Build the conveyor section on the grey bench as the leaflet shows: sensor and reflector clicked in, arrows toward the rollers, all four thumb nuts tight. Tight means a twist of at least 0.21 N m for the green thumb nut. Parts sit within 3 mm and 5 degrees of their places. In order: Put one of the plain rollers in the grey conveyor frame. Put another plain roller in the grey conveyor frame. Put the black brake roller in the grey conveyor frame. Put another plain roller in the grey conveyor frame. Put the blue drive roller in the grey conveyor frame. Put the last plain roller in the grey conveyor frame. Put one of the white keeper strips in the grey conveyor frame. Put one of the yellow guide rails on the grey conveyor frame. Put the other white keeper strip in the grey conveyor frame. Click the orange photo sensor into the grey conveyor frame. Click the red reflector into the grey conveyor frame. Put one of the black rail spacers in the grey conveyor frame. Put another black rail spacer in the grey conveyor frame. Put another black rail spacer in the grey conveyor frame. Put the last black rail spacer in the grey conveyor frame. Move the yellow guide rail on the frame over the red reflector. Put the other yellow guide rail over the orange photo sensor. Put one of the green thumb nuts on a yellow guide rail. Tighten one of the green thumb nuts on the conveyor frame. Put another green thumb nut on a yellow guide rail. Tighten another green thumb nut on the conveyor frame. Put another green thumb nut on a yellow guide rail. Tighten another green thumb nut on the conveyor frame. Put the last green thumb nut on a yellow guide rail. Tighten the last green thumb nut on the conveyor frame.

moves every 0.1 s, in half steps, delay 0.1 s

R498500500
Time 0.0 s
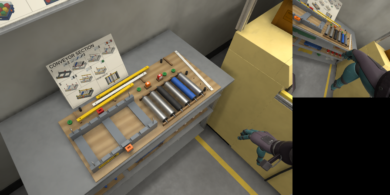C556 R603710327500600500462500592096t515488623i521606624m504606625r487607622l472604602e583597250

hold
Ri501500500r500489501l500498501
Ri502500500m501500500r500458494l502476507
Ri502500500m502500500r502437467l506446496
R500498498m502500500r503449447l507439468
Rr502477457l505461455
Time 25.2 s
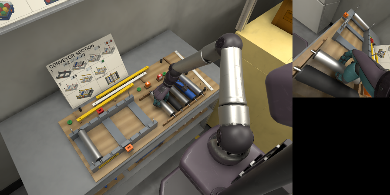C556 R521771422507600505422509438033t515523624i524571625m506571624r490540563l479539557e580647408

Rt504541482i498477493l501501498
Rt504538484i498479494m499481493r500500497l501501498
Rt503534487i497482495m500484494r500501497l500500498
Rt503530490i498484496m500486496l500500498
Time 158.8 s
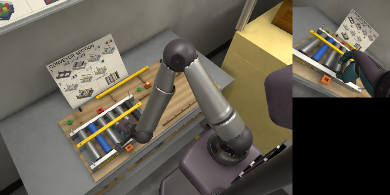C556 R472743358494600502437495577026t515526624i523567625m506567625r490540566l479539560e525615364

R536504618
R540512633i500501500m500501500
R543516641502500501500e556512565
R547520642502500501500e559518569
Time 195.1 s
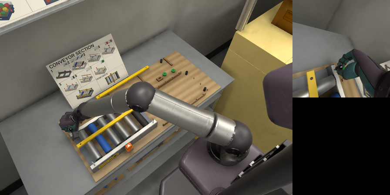C556 R401753369494600504401494511007t515536624i523558625m506557626r490543556l478542551e496645347

R504516500t500503499i500498499m500498499
Rt500499500i500501500m500501500
Rt500497500i500503500m500503500
Rt500495500i500505500m500505500
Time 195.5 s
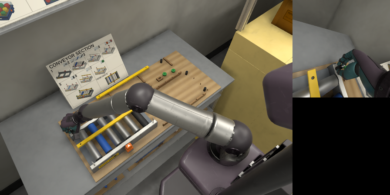C556 R401756369494600504401494511009t515535624i524559625m506558625r490543556l478542551e496648349

Rt500494500i500507500m500508500r500499502l500499504
Rt500496500i500504500m500506500r500498506l500499503
Ri500501501m500503500r500499504l501498506
Rl501499503
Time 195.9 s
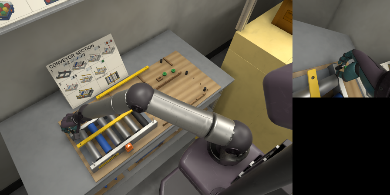C556 R401757369494600504401494511021t515529624i524566625m506565625r490542559l478541554e496648349

Ri500499500m500499500r500500502l500500503
Rl500500502
Rr500500502
Rr500500502
Rr500500502l501500501
Rr500500502l501500501
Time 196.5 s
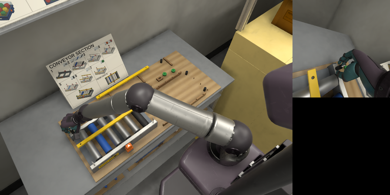C556 R401757369494600504401494511021t515529624i524565625m506565625r490541564l478539558e496648349

R503494499
R503476499r500499501
R503452499
R503424499r500499501
R506406501
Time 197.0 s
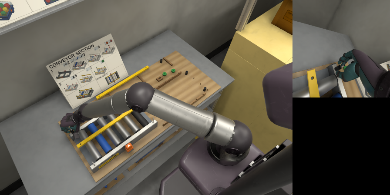C556 R401754369494600504401494511021t515529624i524565625m506565625r490540566l479539559e496646348

R513404510500506500500
R524416524500514500500
R541436545500524500500
R560454565498532499500
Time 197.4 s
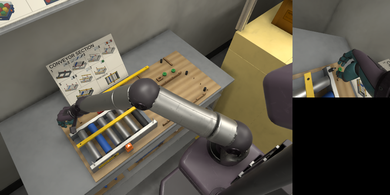C556 R402740370494600504401493513021t515529624i524565625m506565625r490540566l479539559e499636344

R579470587498538499500
R590484601498540499500
R598494609500538500500
R600502609500536500500
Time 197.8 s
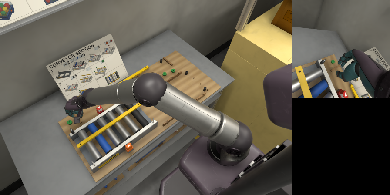C556 R413734382495600504405494532021t515529624i524565625m506565625r490540566l479539559e504628344

R600508612500534500500
R601512610500530500500
R600514609500528500500
R601516610500526500500
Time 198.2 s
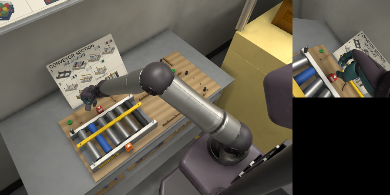C556 R428735400495600505413494549021t515529624i524565625m506565625r490540566l479539559e509624351

R601520610500524500500
R600520609500524500500
R599522609500522500500
R600522609500522500500
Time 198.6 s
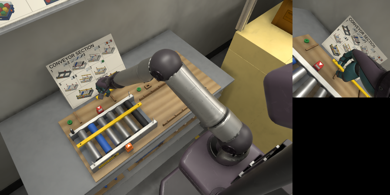C556 R443738418496600505421494561021t515529624i524565625m506565625r490540566l479539559e516623363

R599524609500520500500
R599524609500520500500
R599524609499520502500
R600524609499518502500
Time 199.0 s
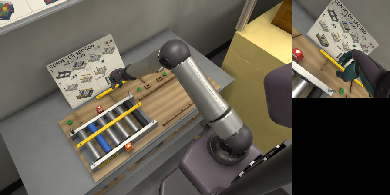C556 R459742435497600506428494569021t515529624i524565625m506565625r490540566l479539559e524625376

R599526609499518502500
R600526609500518500500
R598526609500518500500
R598526609500520500500
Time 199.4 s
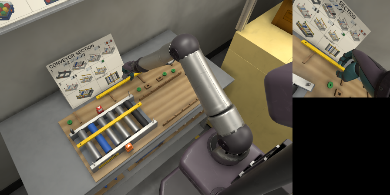C556 R474747453497600505436494577021t515529624i524565625m506565625r490540566l479539559e533630387

R599528609500520500500
R599526609502522501500
R600528608500522500500e524554539
R599528607500524500500e513560534
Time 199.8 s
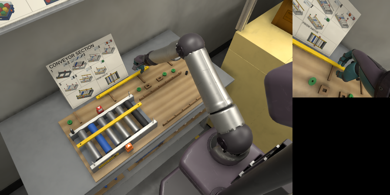C556 R489751471498600505445494583021t515529624i524565625m506565625r490540566l479539559e540636395

R597530606500526500500e504566530
R596530608502528501500e496574527
R596530608502532501500e489584524
R597532606502534501500e482598520
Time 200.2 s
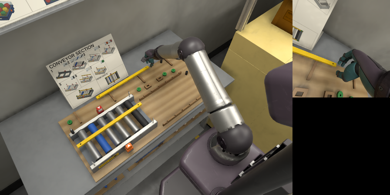C556 R505756488498600505457495590021t515529624i524565625m506565625r490540566l479539559e542646400

R587532597502538501500
R575530585502538501500
R551524561502532501500
R532520536
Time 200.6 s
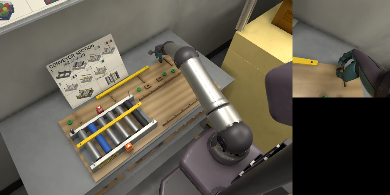C556 R520762505499600505476494597021t515529624i524565625m506565625r490540566l479539559e539662403

R514518517502510501500
R508518506
R504514500
hold
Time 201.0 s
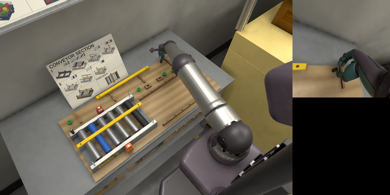C556 R523765510499600506484494599021t515529624i524565625m506565625r490540566l479539559e538670404

hold
hold
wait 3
R499500497
hold
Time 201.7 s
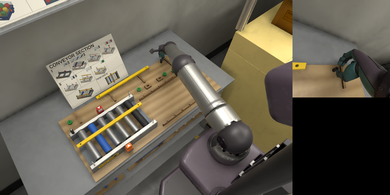C556 R523766510499600506484494599021t515529624i524565625m506565625r490540566l479539559e538671404

hold
hold
R502498496
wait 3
R502510496500502500500
